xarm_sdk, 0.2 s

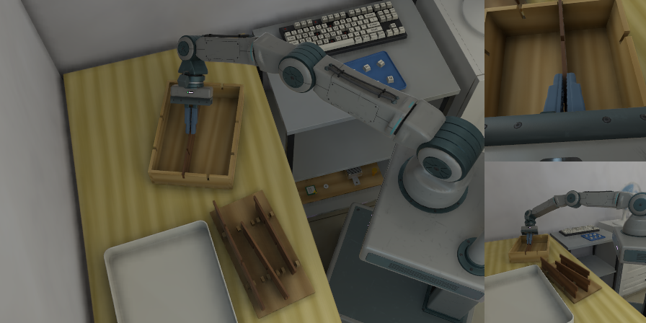R 713 15 71, -20 71 -68, 96 27 0, 4. Camera 190 741 1451, 22 -43 -87, -93 -38 -5
arm.set_servo_cartesian([713.1, 15.1, 70.8, 179.8, -47.4, 106.0])
arm.set_gripper_position(33)

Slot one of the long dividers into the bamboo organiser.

arm.set_servo_cartesian([713.1, 15.2, 63.3, 179.7, -47.3, 106.0])
arm.set_gripper_position(0)
